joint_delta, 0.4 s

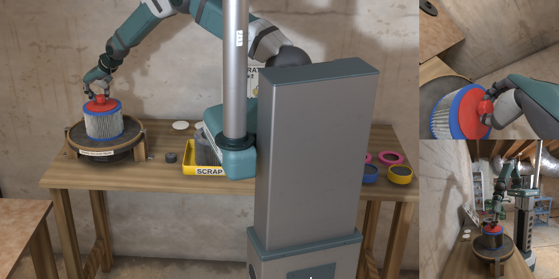R joints -37 60 71 10 -24, 637 441 241, 21 -14 -97, 55 83 0, 26, tips 9 26 124, 24 65 125, 7 70 124. Torso joints 806. Camera -1011 472 968, 85 -21 -49, -25 -97 -2

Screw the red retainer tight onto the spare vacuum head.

R516509474543764474t512528490i498492497m498486495
